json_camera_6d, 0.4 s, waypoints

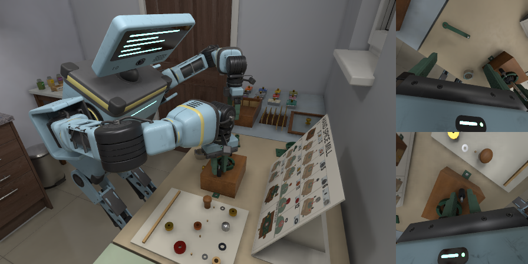R 73 129 762, 3 88 48, -93 20 -31, 25. L 158 -92 997, 1 88 47, 11 47 -88, 110. Base. Camera 577, -3 -88 -48
{"right": {"position": [0.073, 0.129, 0.762], "rotation": [0.365, 0.440, -0.820, -0.931, 0.198, -0.308], "gripper": 0.025}, "left": {"position": [0.158, -0.092, 0.997], "rotation": [0.994, -0.064, 0.091, 0.110, 0.470, -0.876], "gripper": 0.110}, "base": [0.000, 0.000, 0.000]}

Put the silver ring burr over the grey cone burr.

{"right": {"position": [0.056, 0.074, 0.707], "rotation": [0.403, 0.431, -0.807, -0.915, 0.217, -0.341], "gripper": 0.025}, "left": {"position": [0.098, -0.042, 0.983], "rotation": [0.971, 0.085, 0.221, 0.157, 0.466, -0.871], "gripper": 0.070}, "base": [0.000, 0.000, 0.000]}
